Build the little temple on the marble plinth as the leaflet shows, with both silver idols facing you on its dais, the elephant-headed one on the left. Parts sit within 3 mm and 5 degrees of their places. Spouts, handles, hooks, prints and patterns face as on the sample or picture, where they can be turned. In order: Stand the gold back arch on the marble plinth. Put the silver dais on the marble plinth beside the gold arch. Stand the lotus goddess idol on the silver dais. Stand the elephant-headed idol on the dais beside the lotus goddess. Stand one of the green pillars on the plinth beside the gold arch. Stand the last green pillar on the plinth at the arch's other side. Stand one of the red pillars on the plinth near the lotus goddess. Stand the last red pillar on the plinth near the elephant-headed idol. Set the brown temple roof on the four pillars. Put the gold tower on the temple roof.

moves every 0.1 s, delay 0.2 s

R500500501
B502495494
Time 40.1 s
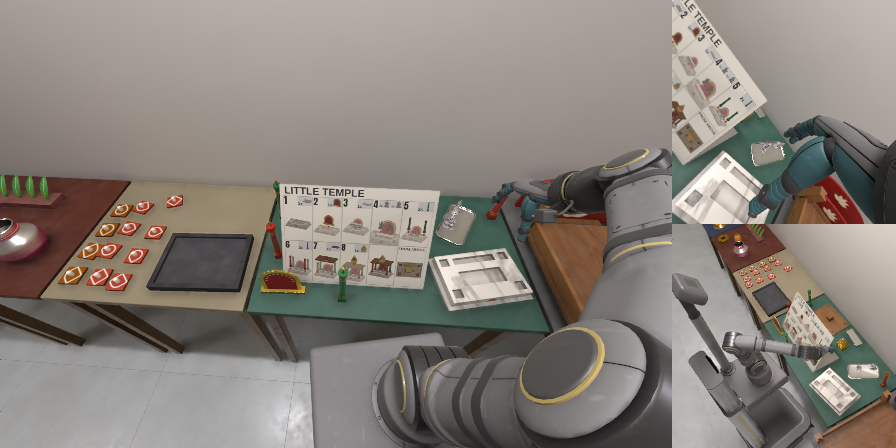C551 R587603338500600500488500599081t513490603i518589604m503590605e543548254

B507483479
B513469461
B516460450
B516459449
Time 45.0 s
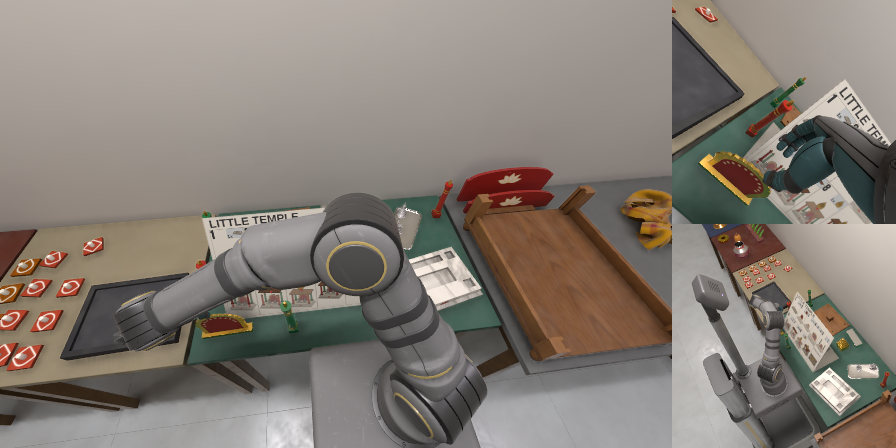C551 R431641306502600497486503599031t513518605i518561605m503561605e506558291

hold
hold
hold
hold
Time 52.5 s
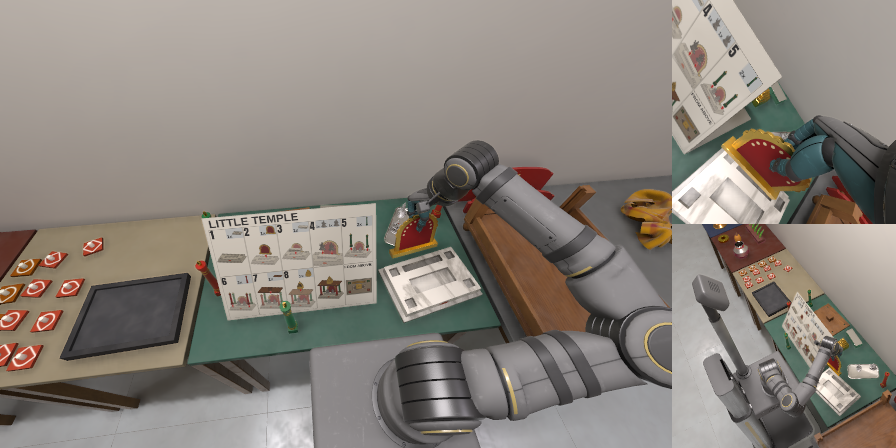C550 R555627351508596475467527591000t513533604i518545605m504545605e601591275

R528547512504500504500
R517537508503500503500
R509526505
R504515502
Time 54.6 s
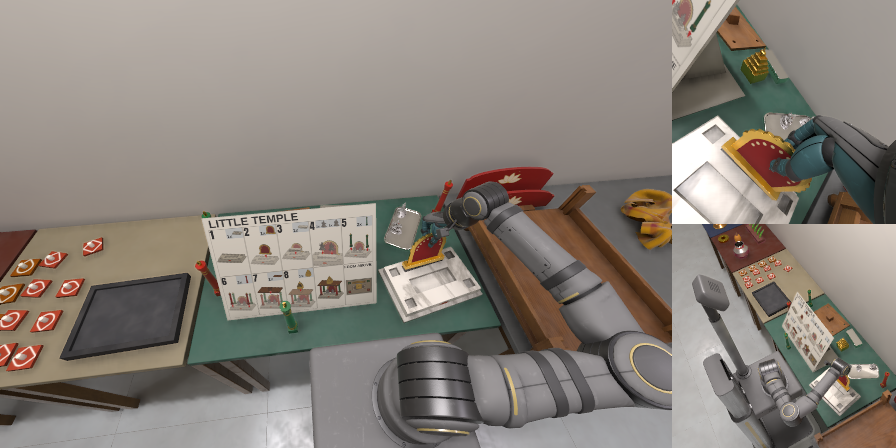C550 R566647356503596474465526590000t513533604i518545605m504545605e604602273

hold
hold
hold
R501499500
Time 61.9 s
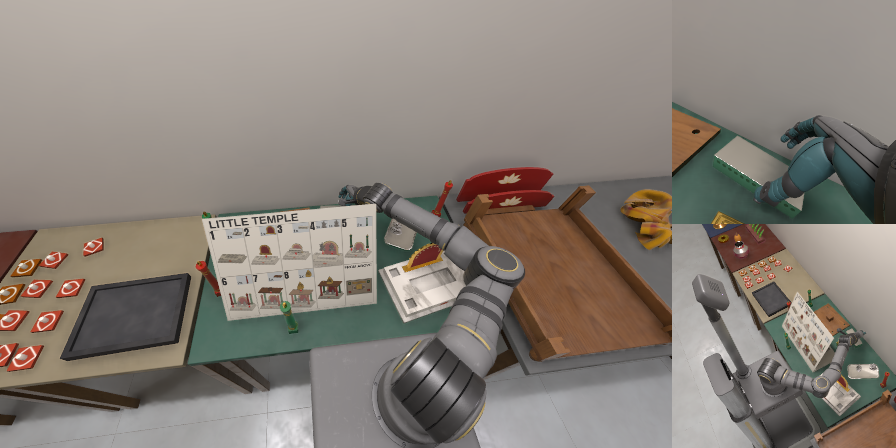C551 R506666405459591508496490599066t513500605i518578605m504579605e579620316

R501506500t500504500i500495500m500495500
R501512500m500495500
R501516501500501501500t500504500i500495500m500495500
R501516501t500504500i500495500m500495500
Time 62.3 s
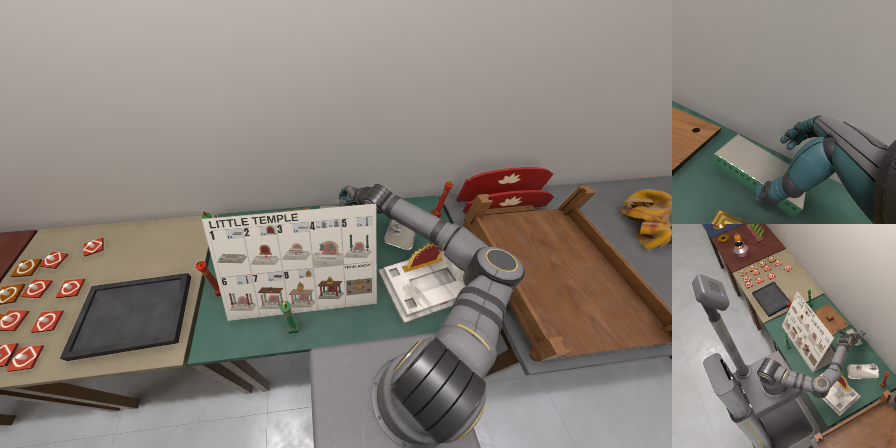C551 R506668405459591508496490599059t513503605i518574605m504574605e579621316

R501513500i500495500m500495500
R501508500t500504500i500495500m500495500
Ri500495500m500495500
Rt500504500i500495500m500495500
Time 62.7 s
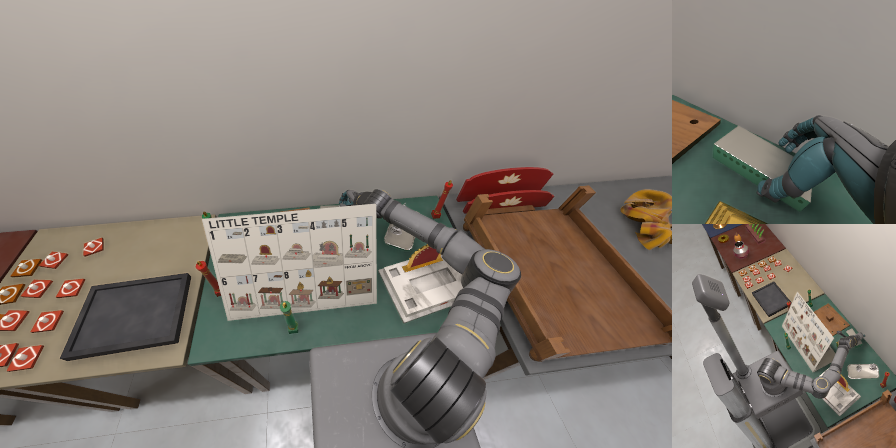C551 R506672405459591508497490599049t513507605i518568605m504569605e578623316

Rt500504500i500495500m500495500
Rt500504500i500495500m500495500
Rt500499500i499500500m500495500
Rt500507499i500496499m500499499
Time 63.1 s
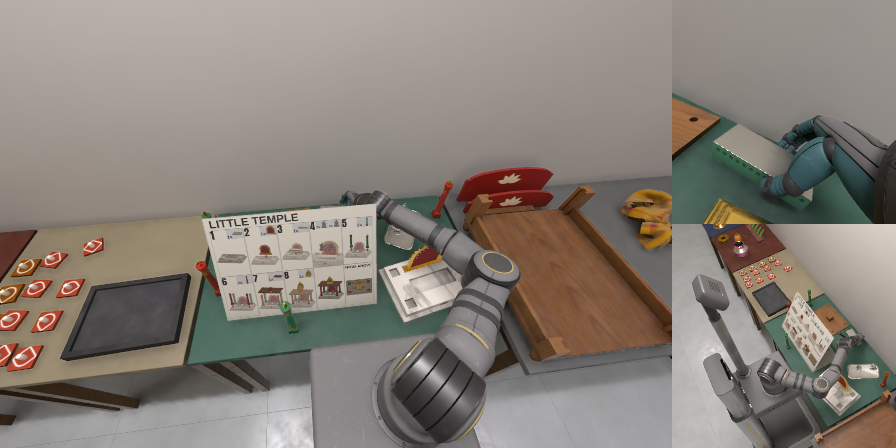C551 R506673405459591508497490599042t513509605i518564606m504563605e578623316

Rt501515498i500492498m500497499
Rt501522496i500488497m500496498
R500498500t501520497m500494499
R500496500t501520496i499486497m500492498
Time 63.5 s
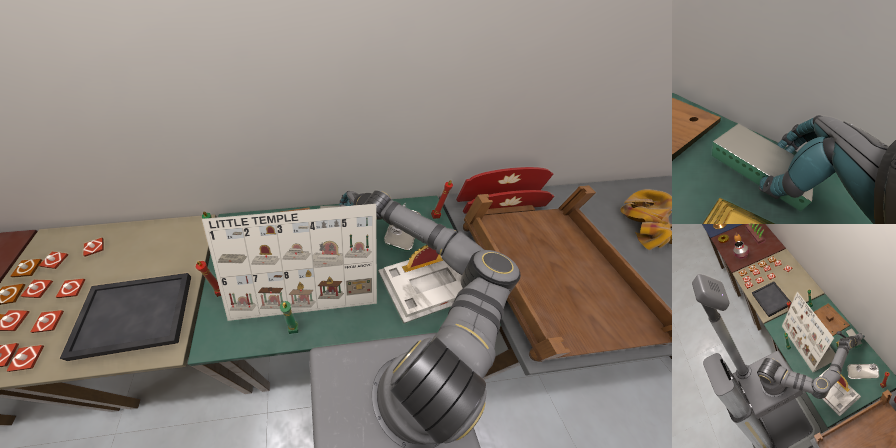C551 R506673405459591508497490599039t513511604i518563605m504563605e578623316

R500493500
R500490500
R500488500
R500490500
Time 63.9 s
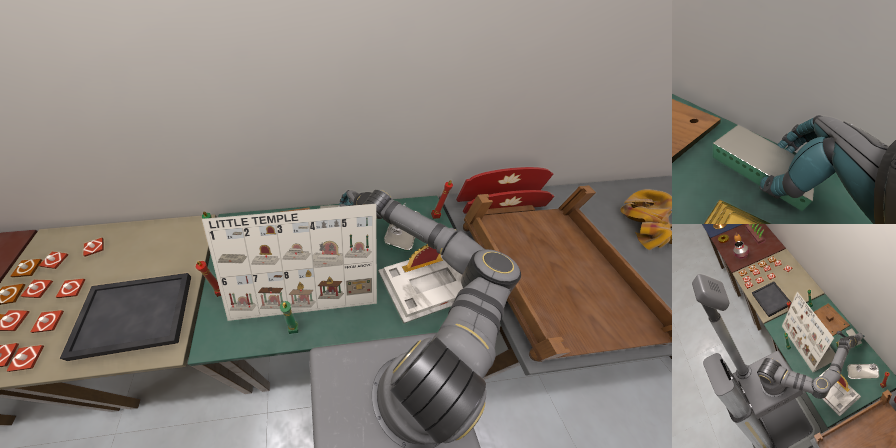C551 R506671405459591508497490599039t513511604i517562605m503562605e579622316

R500493500
hold
hold
hold
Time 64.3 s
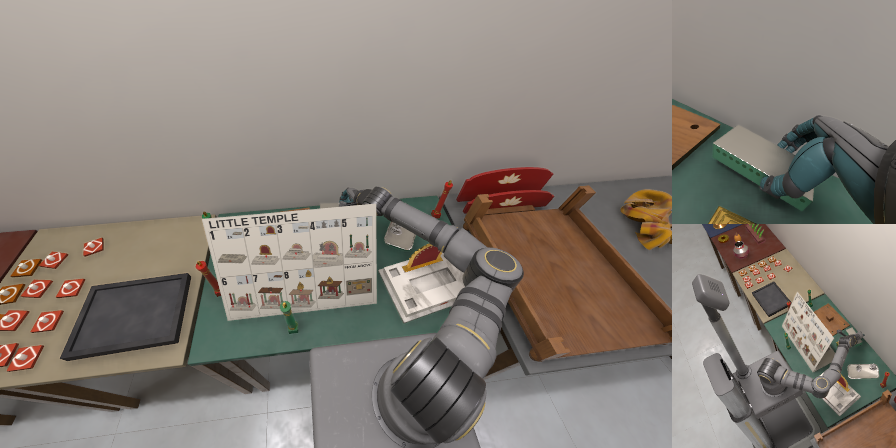C551 R506669405459591508497490599039t513511604i517562605m503562605e579621316

hold
R504496499e503503497
R510492499501500499500e506500495
R523486497502499498500
R535482495503499497500
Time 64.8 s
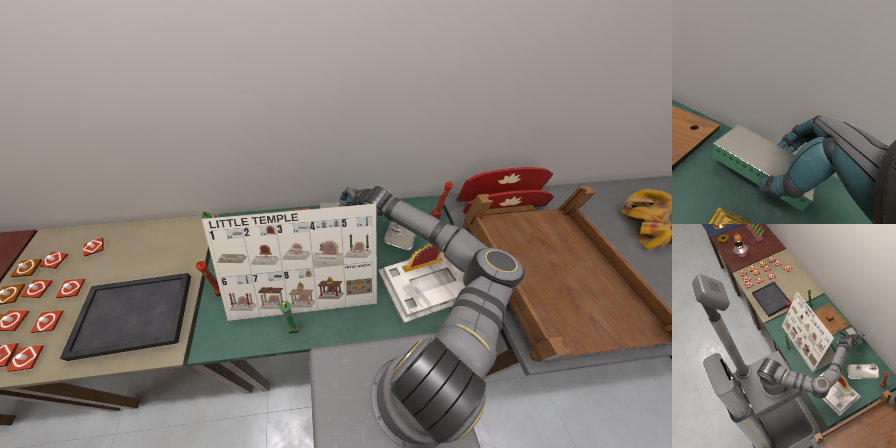C551 R507668405459591509497489599039t513511604i517562605m503562605e580621315

R548479491505498496500
R557477488506498495500e531485466
R562475484506498495500e532486460
R563474480506498495500e530488456
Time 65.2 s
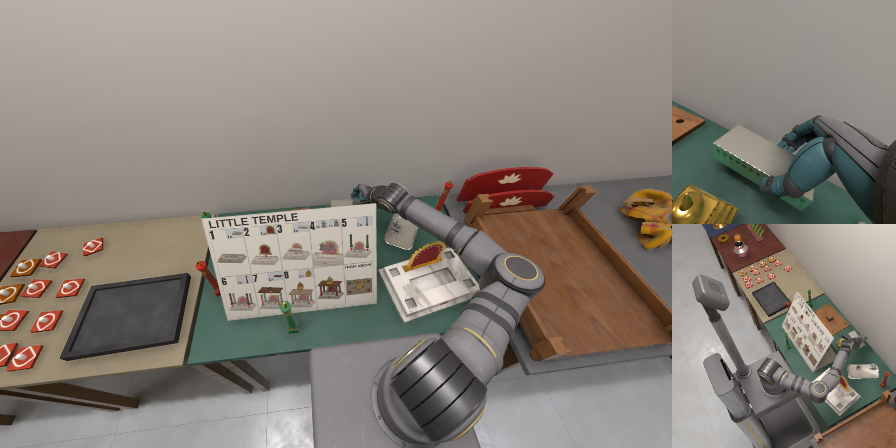C551 R520662403463592512495485599039t513511604i517562605m503562605e587617308

R561473474505497496500e528488452
R557472468504497496500e526487448
R551471462503496497500e522489446
R545469456503496497500e519492443
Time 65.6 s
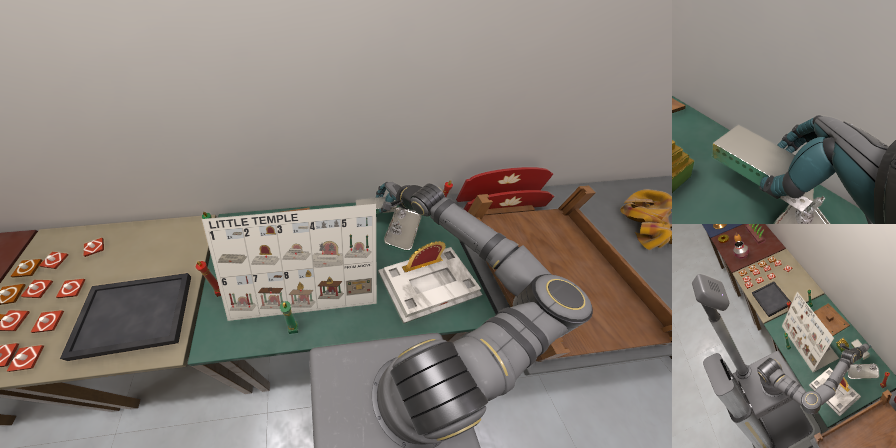C552 R541658393467593518492479597039t513511604i517562605m503562605e597617290

R538468450502495498500e514494441
R532468445501495499500e510497439
R526468442499494500500e505500440
R522468441498494501500e501503441
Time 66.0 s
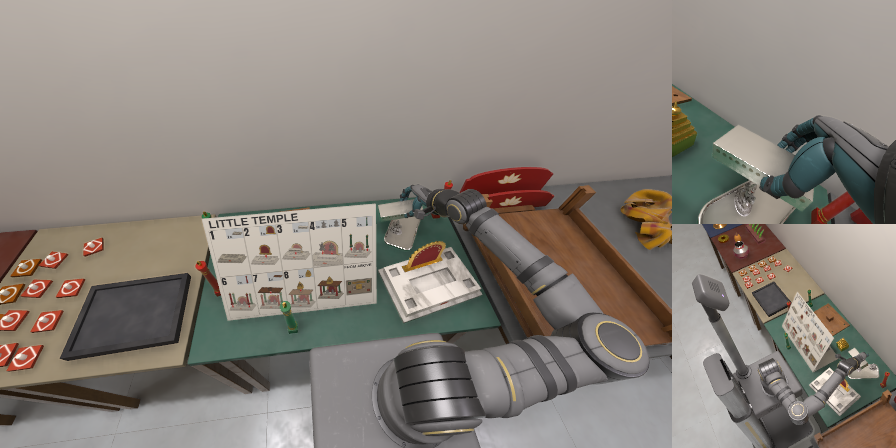C550 R557643382469593519488476596039t513511604i517562605m503562605e604610275

R520469440497495501500e497505443
R520473439496495502500e492509446
R521483437493495502500e489512449
R523495438491495503500e486515450
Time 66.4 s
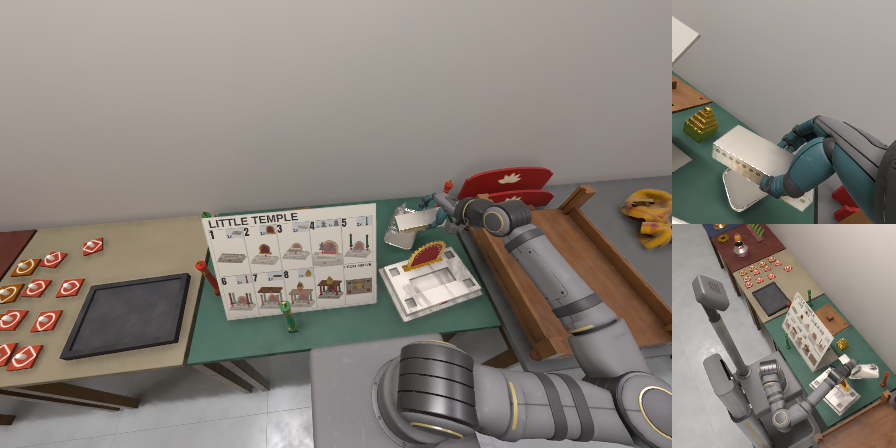C550 R564633363467593516483478596039t513511604i517562605m503562605e604611256

R523515442489495504500e484520457
R521531451487495506500e486520468
R517546467486493507500e491522484
R512556484487492508500e497523501
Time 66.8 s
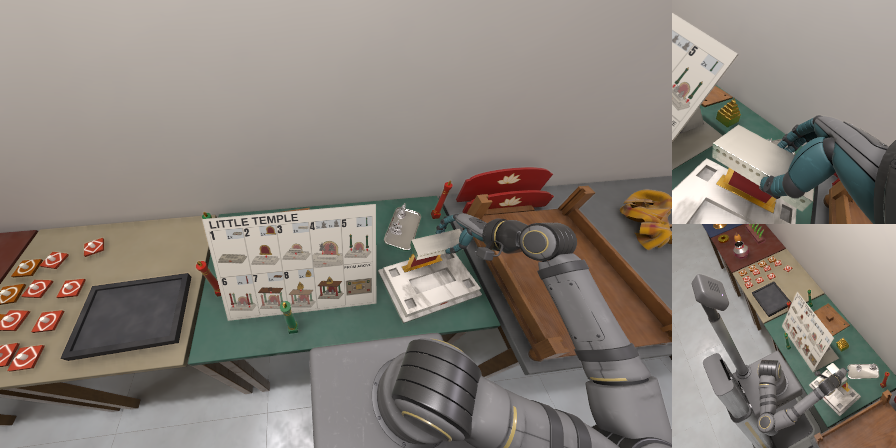C550 R571636344463593505479487597039t513511604i517562605m503562605e599617242

R506557499489492508500e502519512
R501554508492493507500e506508518
R499542509495495505500e506501516
R499530506e503502509
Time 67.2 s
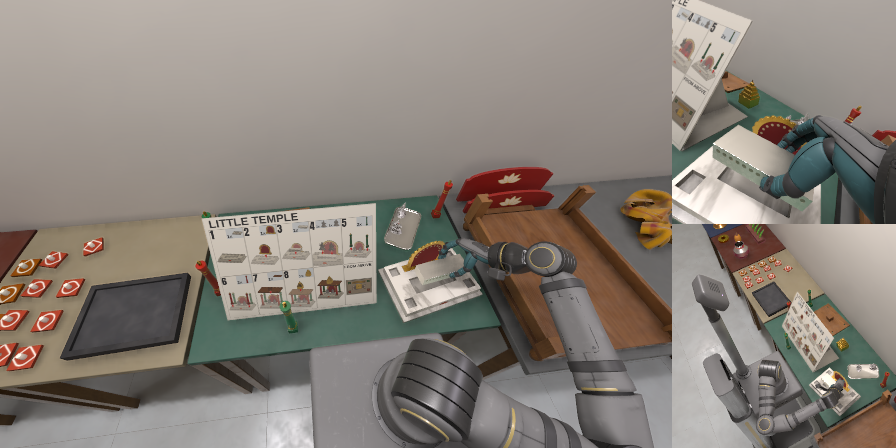C550 R574652340455589490471496596039t513511604i517562605m503562605e599623243

R500517503e501501504
Re500501501
hold
hold
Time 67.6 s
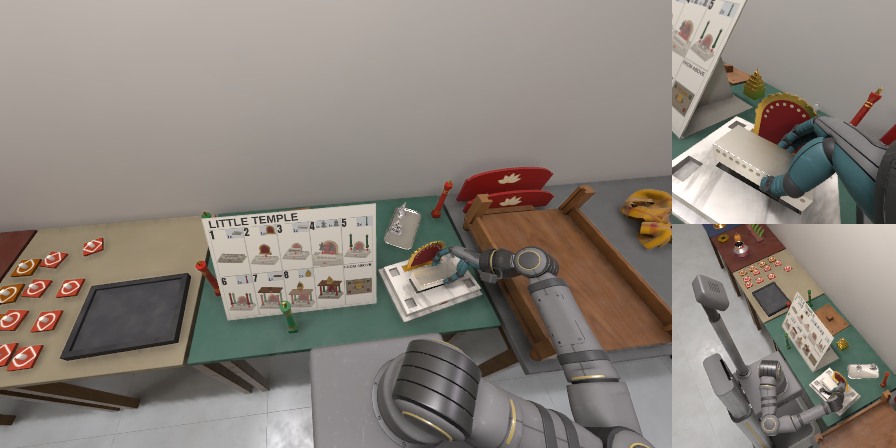C550 R574660341453587487469498595039t513511604i517562605m503562605e599623246

hold
R500501501500500499500
R500502502
R500503502
R500504501501500500500
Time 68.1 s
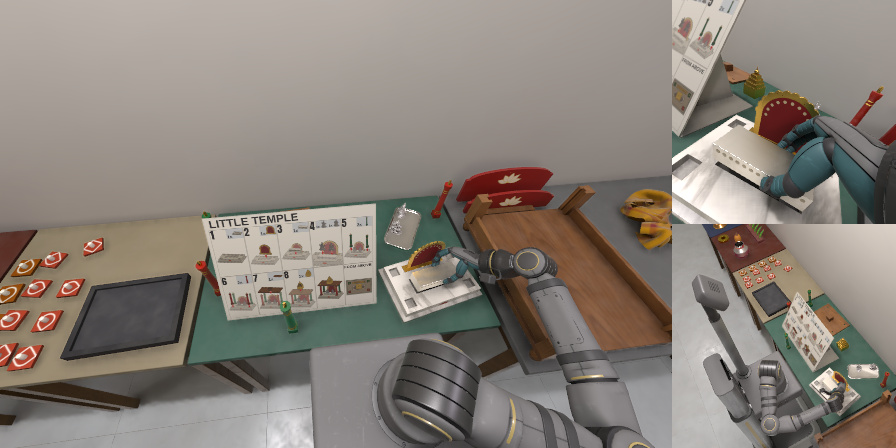C550 R574661342454588487469498595039t513511604i517562605m503562605e599623246

R500504501
R499504501
R500504501502500501500
R500504501503500502500e499501498
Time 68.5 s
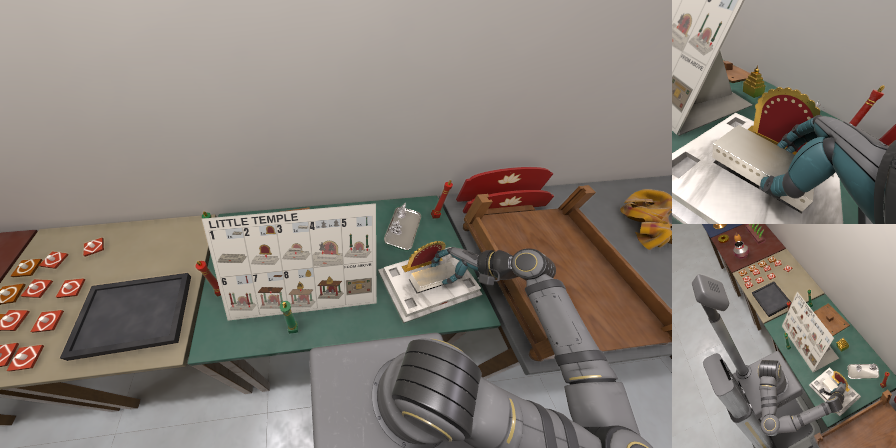C550 R574662342454588488469497595039t513511604i517562605m503562605e599624246

R502504500503500502500e499499497
R503503500503500501500e500495497
R502504500503500499500
R500504500503500498500
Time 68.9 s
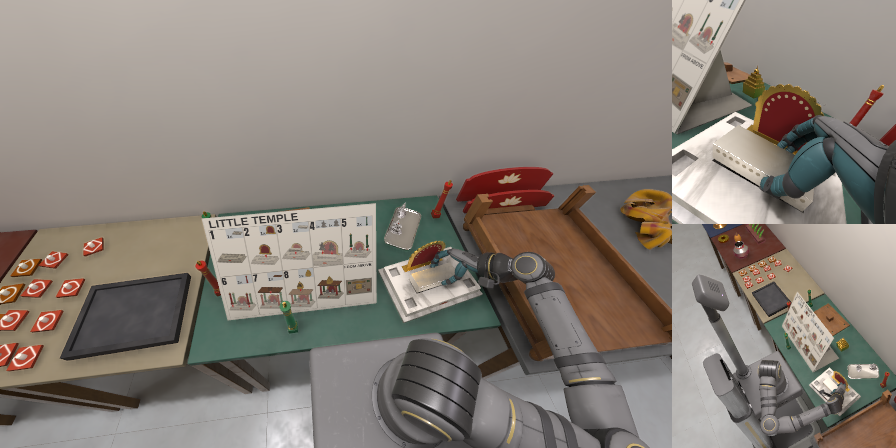C550 R574663342452587491469493595039t513511604i517562605m503562605e599624245

R499505499504500497500
R498505499503500496500
hold
hold
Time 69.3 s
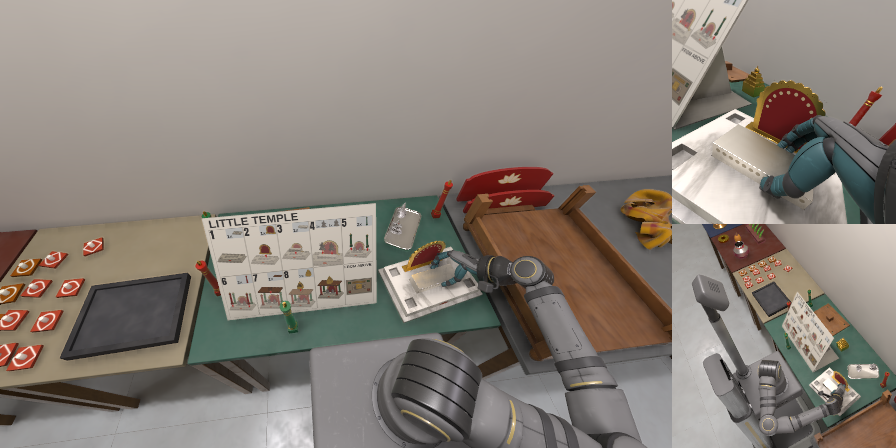C550 R574665342455589494469491595039t513511604i517562605m503562605e598624243

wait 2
Rt501516498i500490498m500495498
Rt500505500i500497500m500498500
Rt500499500i500501500m500501500
Rt500499500i500501500m500501500
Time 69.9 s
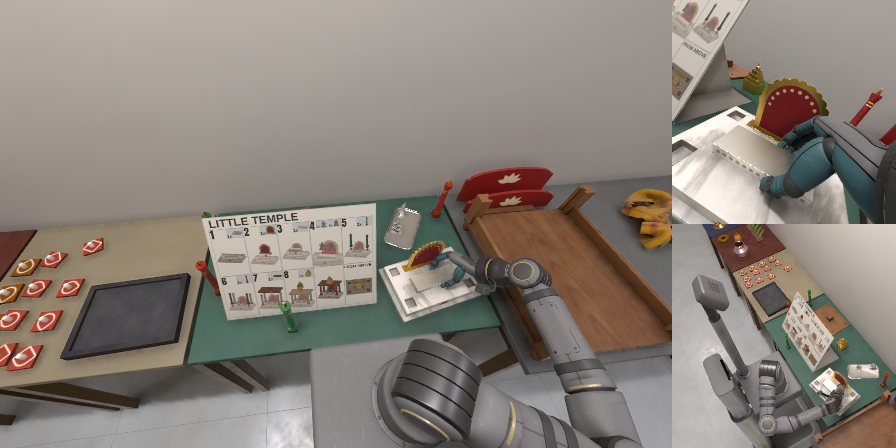C550 R574666342456590495469490595040t513510604i517562605m503562605e598624243

Rt500499500i500502500m500502500
Rt500498500i500502500m500503500
Rt500495500i500507500m500507500
Rt500497500
Rt500501500
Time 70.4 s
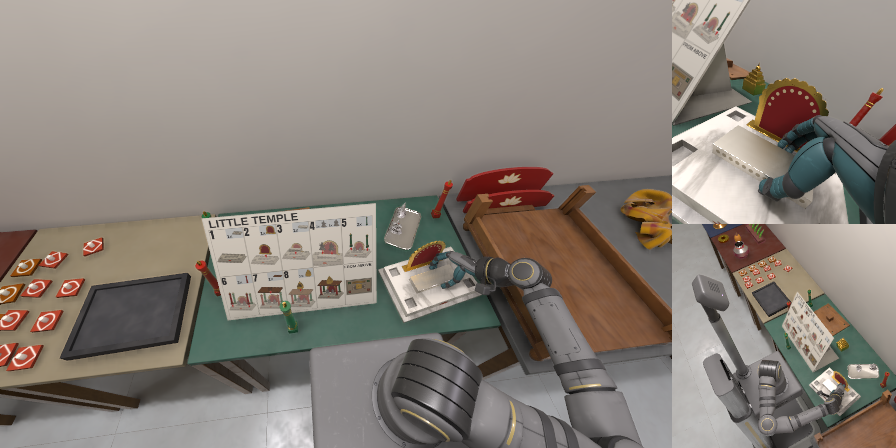C550 R574665342456590495469490595048t512506604i517566605m503567605e598624243

Rm500502500
Rm500502500
R500495501
R501489500500501499500m500502500
R506483498500504497500
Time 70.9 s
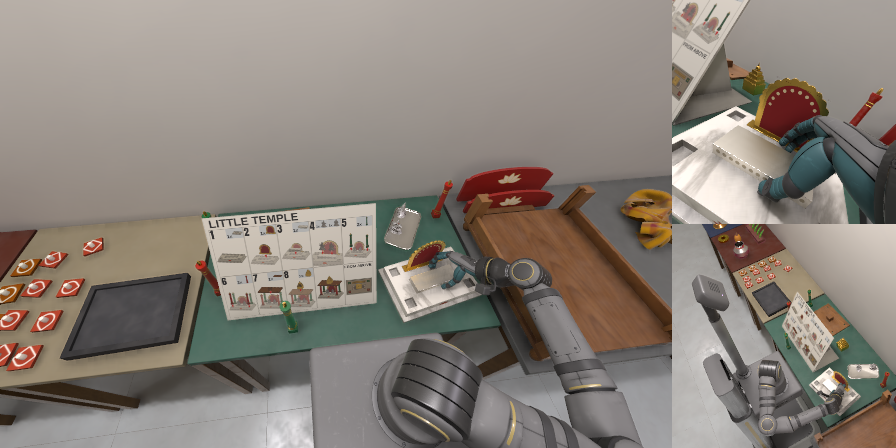C550 R574665342456590495469490595051t512507604i518571605m503571605e598623243

R512478497500508495500
R519475498500513491500
R524474500500517489500m500499500e495472484
R525475507500519487500e498469491
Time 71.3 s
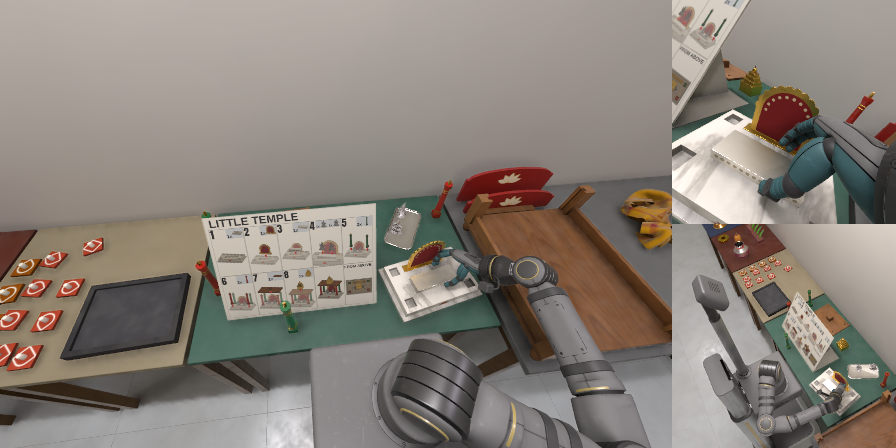C550 R577660341459591497474491596052t512507604i518571605m503572605e598618240

R525478516500521487500
R521484531501521487500
R517488545502521488500e510458531
R510492557503520489500e513462547
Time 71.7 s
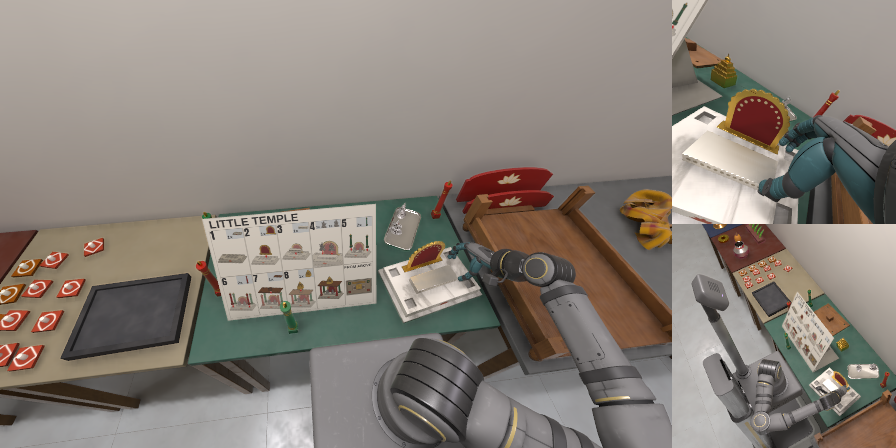C550 R585653344472596504494494600051t512507604i518571605m503571605e598608239

R501495564503518490500e512465558
R488495565503517492500e509471565
R475496563501516494500
R461499556501517497500
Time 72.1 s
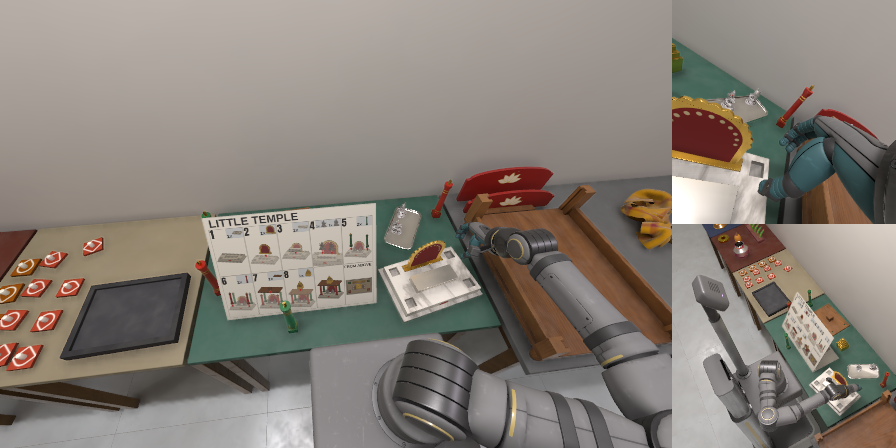C550 R589650361486598510514492599051t512507604i518571605m503571605e602596256

R450503549500519500500
R442508541501520501500e492500568
R439511535502521502500
R442514528502520503500
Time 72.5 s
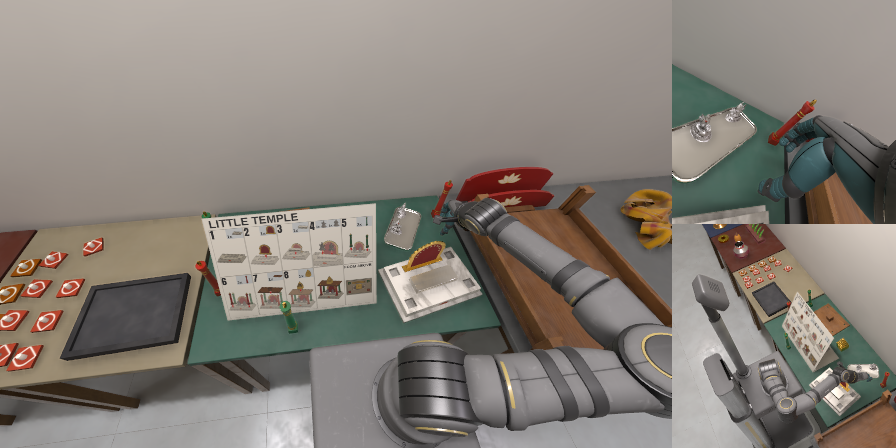C550 R577651378490599512533492594051t512507604i518571605m503571605e601591278

R448515523502517503500
R461513516502513502500
R473511510501509501500
R485508505
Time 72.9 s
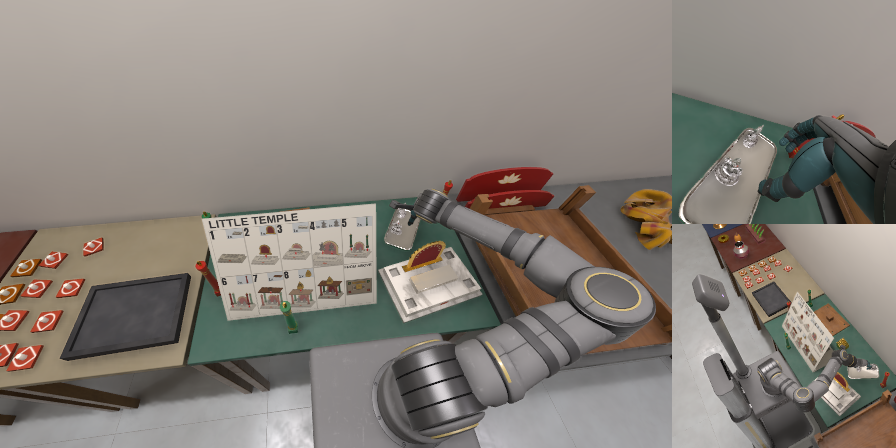C550 R559655388491598515552492585051t512507604i518571605m503571605e596594296

hold
hold
hold
hold
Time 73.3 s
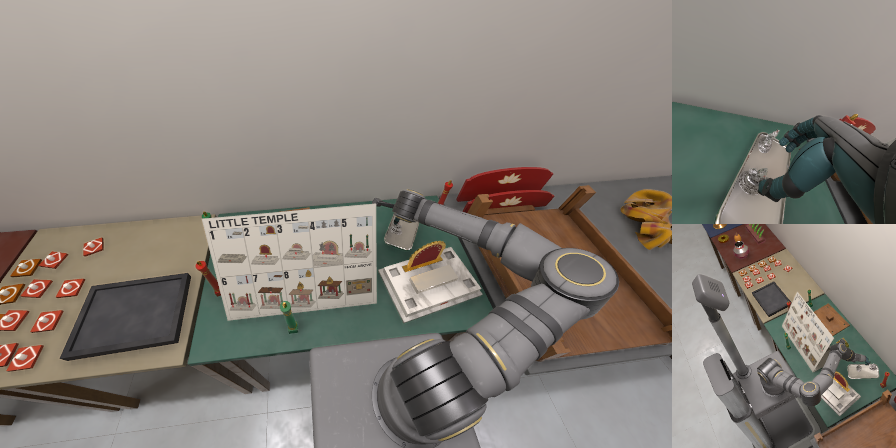C551 R551658388491598516556491583051t512507604i518571605m503571605e592596299

R500505500500499501500t500505500i500495500m500495500
R500512500
R501524501501498501500t500505500i500495500m500495500e502515502
R501533501t500504500i500495500m500495500e502520504
R500533500t500504500i500495500m500495500
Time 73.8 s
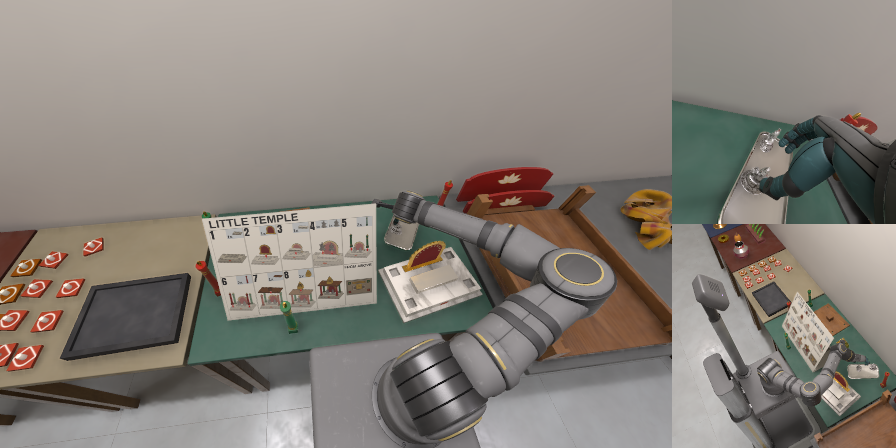C550 R554660389490598517556492582043t513511604i517567605m503567605e594597300

R500527500t500504500i500495500m500495500
R500517500t500504500i500495500m500495500
R500508500t500504500i500495500m500495500
Rt500504500i500495500m500495500
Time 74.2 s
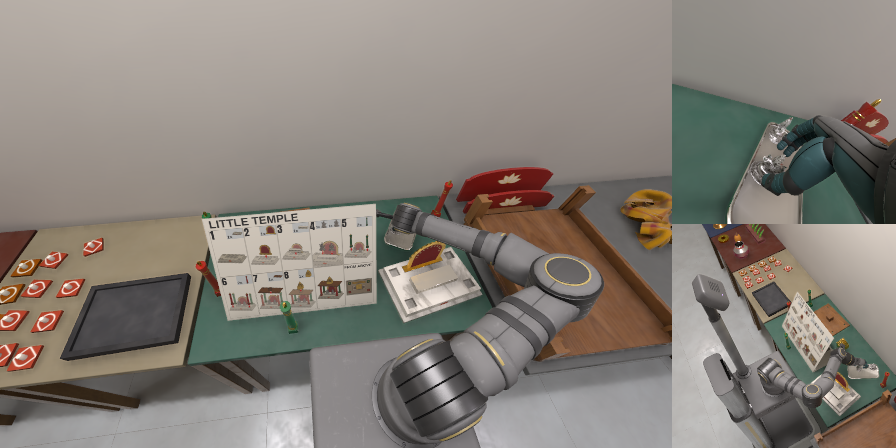C550 R554670390490598517555491583033t513515604i517561605m503561605e595602302

Rt500504500i500495500m500495500
Rt500504500i500495500m500495500
Rt500505500i500495500m500495500
Rt500505500i500495500m500495500
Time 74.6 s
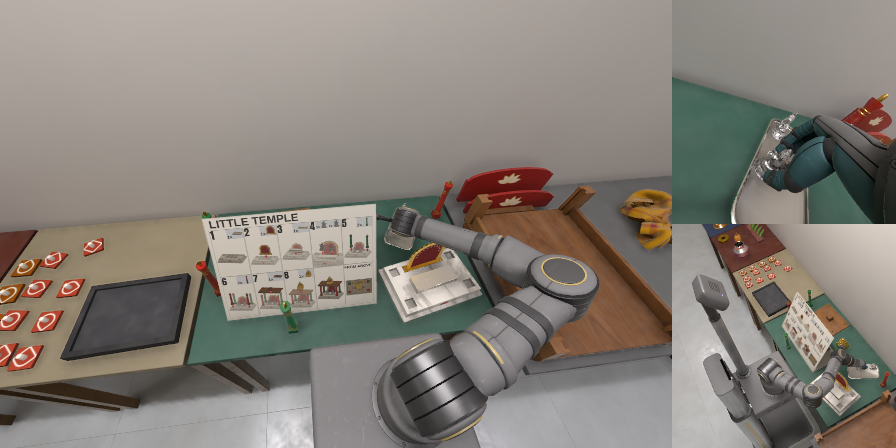C550 R554671389490598517555491583023t513520605i517555605m503555605e595602302

Rt500505500i500495500m500495500
Rt500505500i500495500m500495500
Rt500505500i500494500m500495500
Rt500505500i500494500m500495500
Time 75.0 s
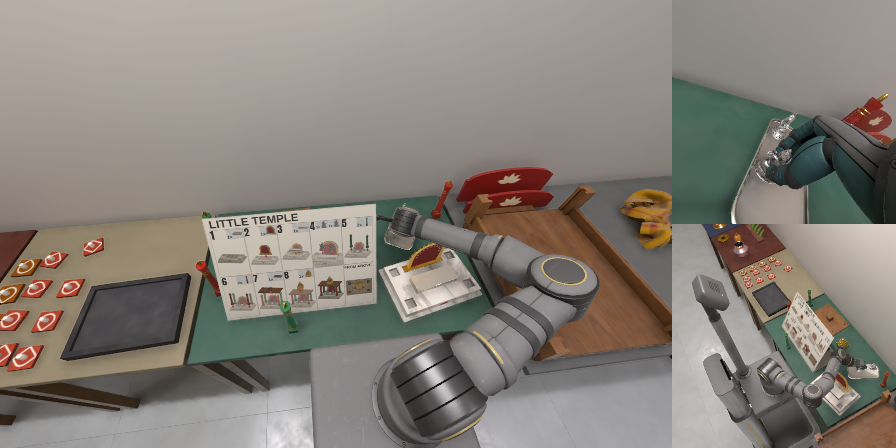C550 R554671389490598517555491583011t513525605i517549606m503549605e595602302

Rt500502499i500498499m500499499
R500499500t500506498i500496498m500499499
Rt501510496i500494496m500498498
R500496500t501513496i500494497m500497499
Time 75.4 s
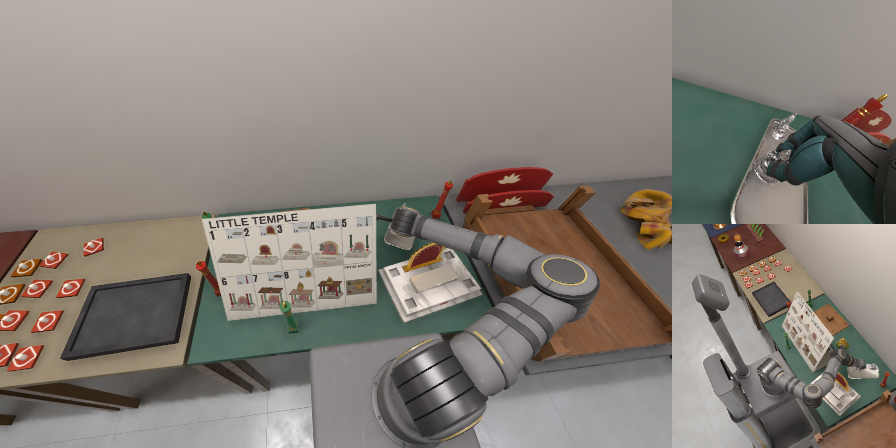C550 R554671390490598517555491583007t513527605i518546606m503546606e595602302

R500493500
R500490500t501512497i499492497m501496499
R500489500m501495498
R500491501
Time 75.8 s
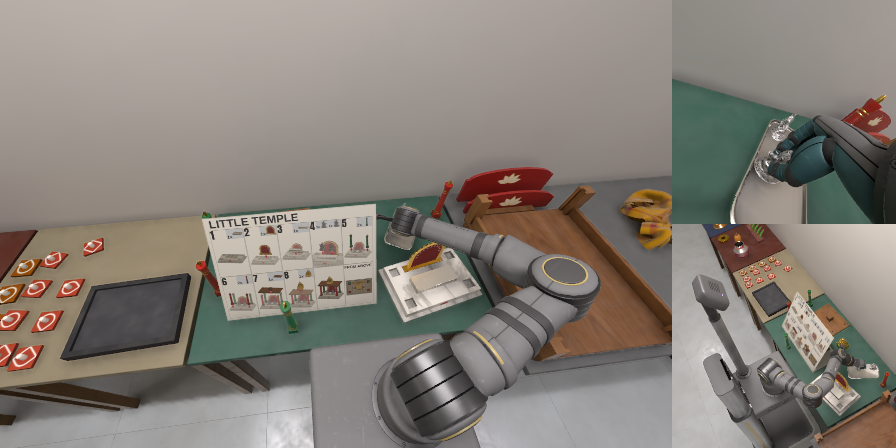C550 R554670389490598517555491583005t513528604i518546606m503546605e595601301

hold
hold
R500499500
hold
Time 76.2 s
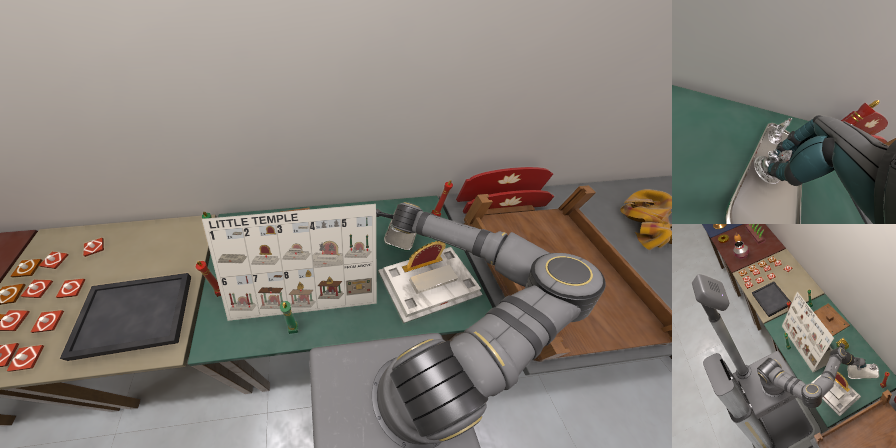C550 R554667390490598517555491583005t513528605i518546606m504545605e595600301

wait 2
R502495499499499500500
R506489497499498499500
R515479492498494499500
R524471487497491498500e510481470
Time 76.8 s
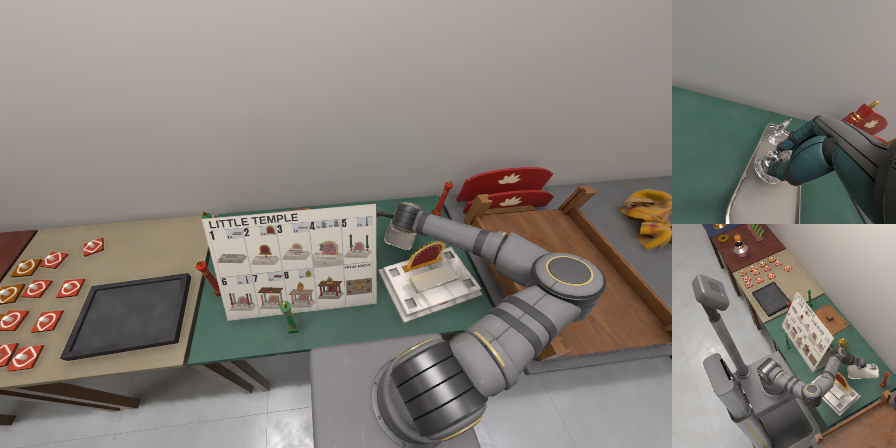C550 R554666389490598517555491583005t513528605i518546606m504545605e595599300

R535464481496487497500t502512496i499491496e512476457
R542460476496484496500e511474448
R546458472496482495500e509475443
R547458468497481495500e506480440
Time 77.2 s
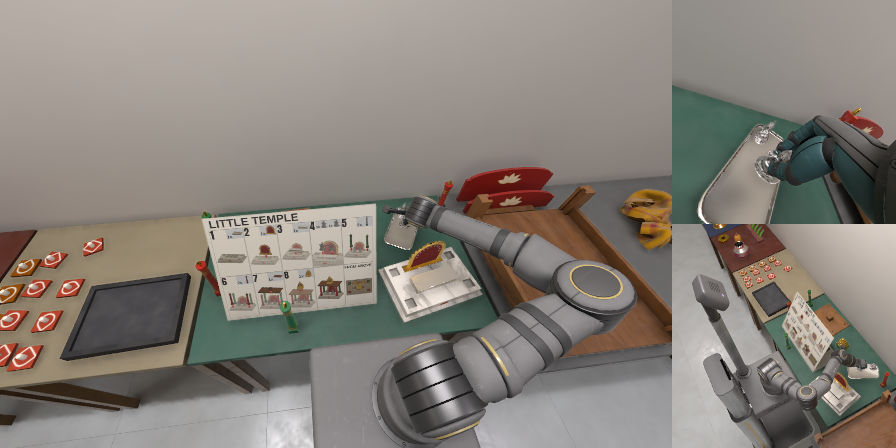C552 R559662380491599512545493589005t513528605i518546606m504545605e596596284

R545461463498481495500e505490436
R543466457500481496500
R537473449501480497500
R530481443501479499500e497521429
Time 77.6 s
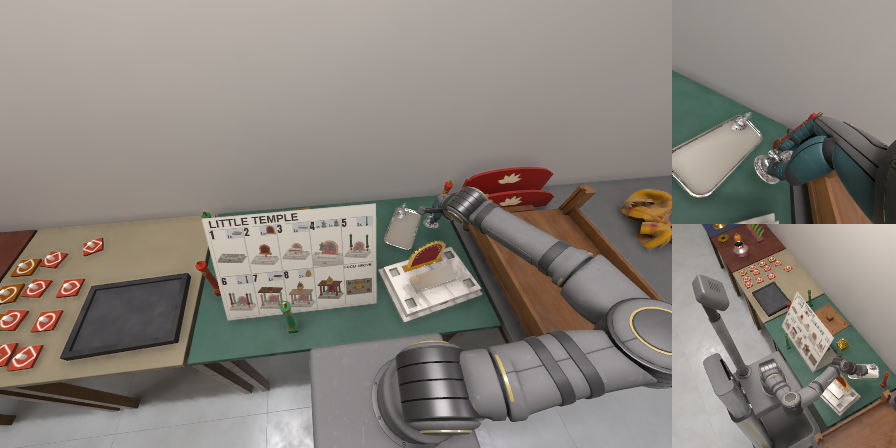C550 R577644374494599508526494596004t513528605i518546606m504545605e600587268

R516494441500478500500e495532434
R503507443499477502500
R490522453499476504500
R482532464499476506500
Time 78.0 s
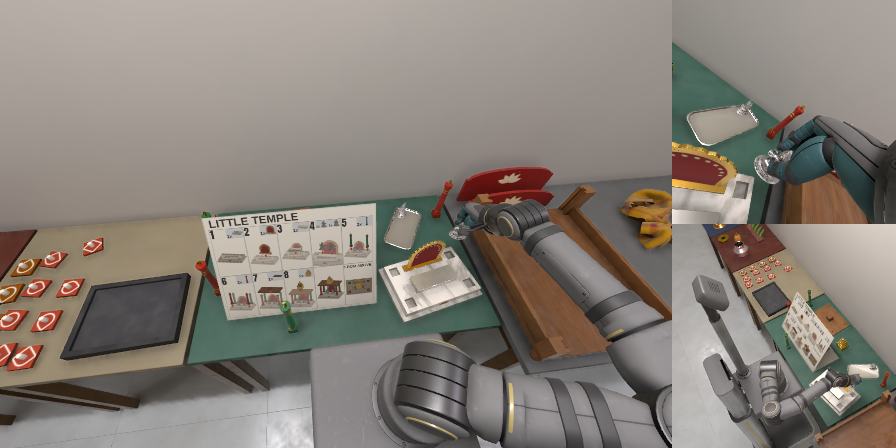C550 R586639356493600507504493600004t513528605i518546606m504545605e599595246

R479539475499478507500
R480540484499481506500
R486534491499487504500
R491526496
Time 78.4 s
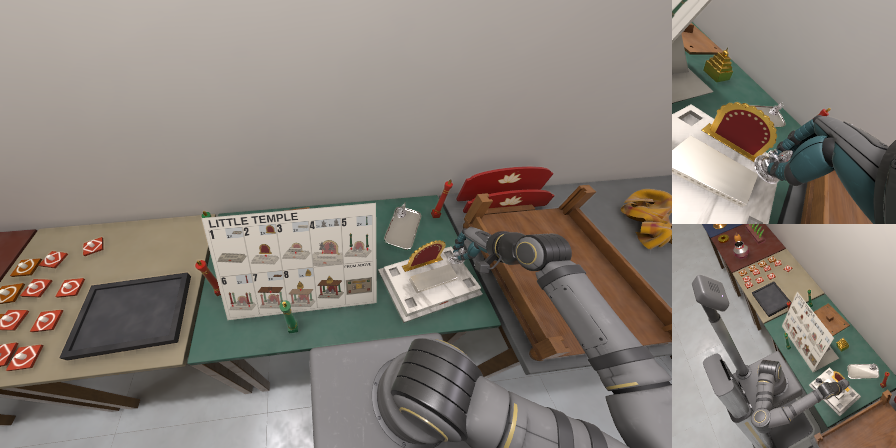C550 R581648344486599504479493598004t513528605i518546606m504545605e598607239

R496515498e500511501
Re500507501
R499503500500499500500
hold
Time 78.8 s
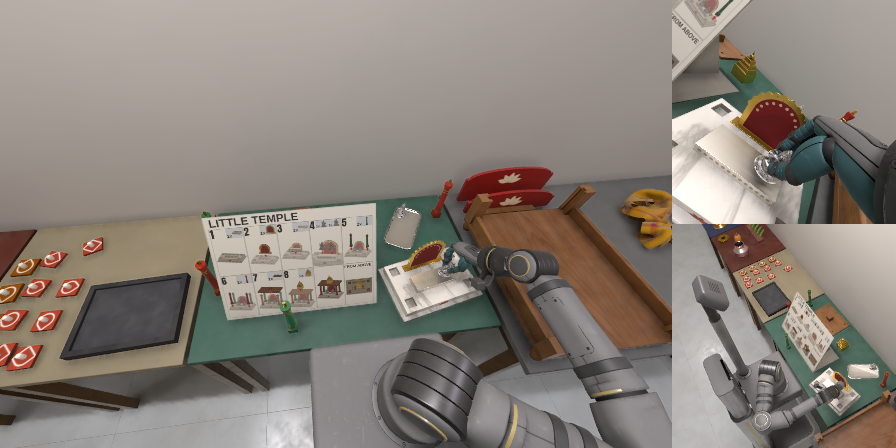C550 R578656342483599503471493595004t513529605i518546606m504545605e598611239

R500500501
hold
hold
hold
R500500501499499500500
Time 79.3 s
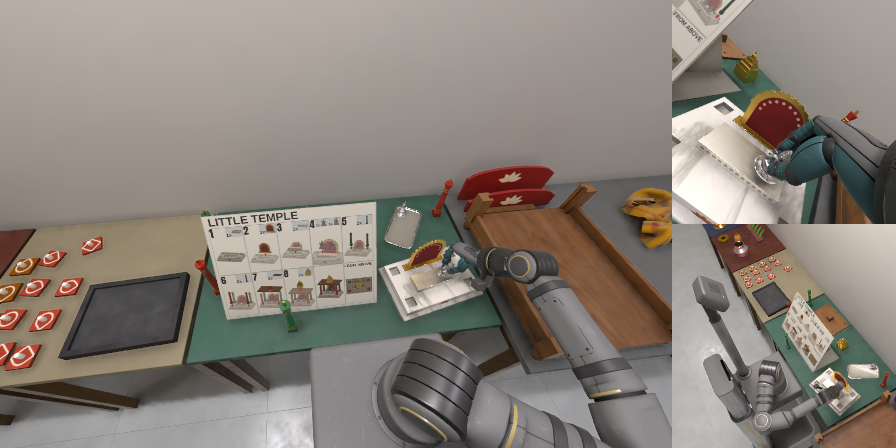C551 R574656341483599503470492595004t513529605i518546606m504545605e594611238

R500501501499497499500
R501501502499496498500
R501502502500496498500
R500503502500497498500
R500504501
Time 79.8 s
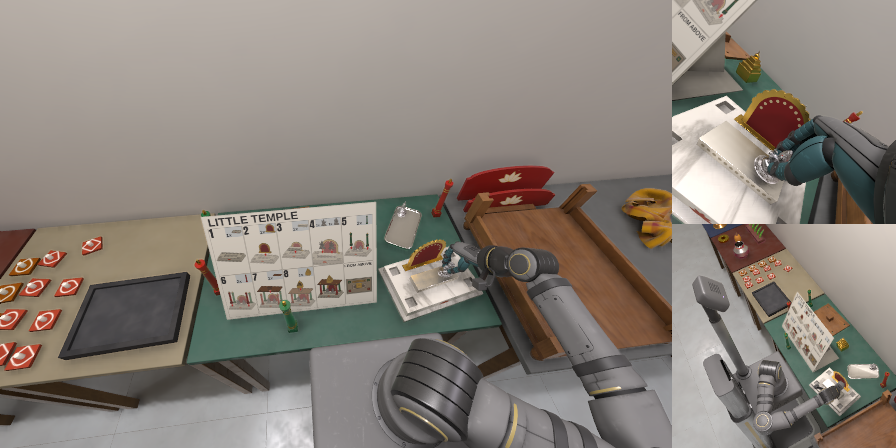C551 R574656341485599501467494594004t513528605i518546606m504545605e595611239

R500504501
R500503501
hold
hold
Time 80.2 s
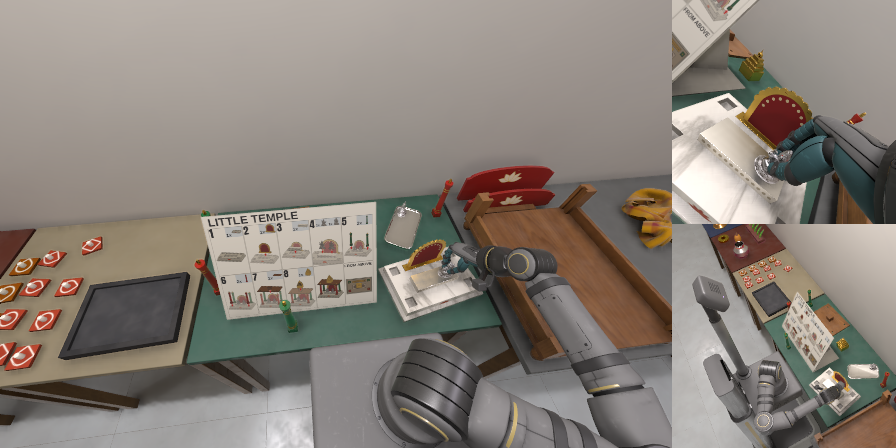C551 R575657341486599501466494594004t513529605i518546606m504545605e595612239

hold
Rt502509498i499494498m500496498
Rt501503499i500498499m500499499
Rt500499500i500501500m500501500
Rt499499500i500501500m500502500
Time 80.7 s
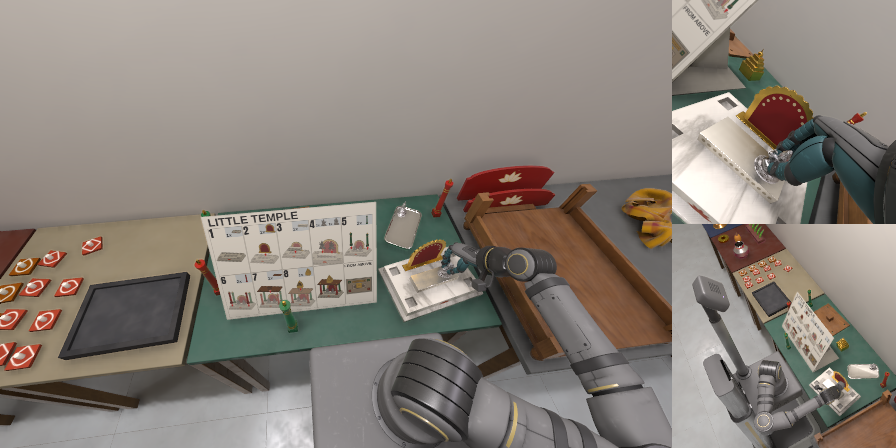C551 R574658342486599501466494594005t514528605i518546606m504545605e595612239

Rt499498500i500502500m500503500
Rt500498500i500502500m500503500
Rt500495499i500507499m500507500
Rt500490499i500512499m500512500
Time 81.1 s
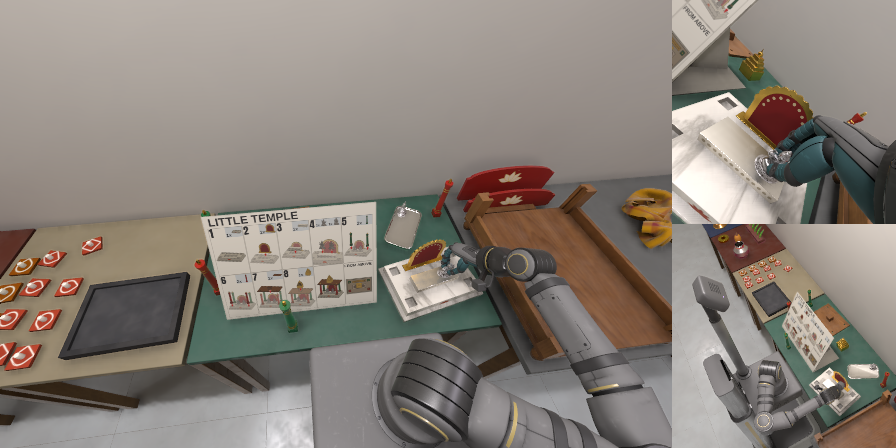C551 R574658342486599501466494594009t513526605i518548606m504547605e595612239

Rt499486500i500516500m500513500
Rt499490500m500512500
Rt500496500
Rt500499500
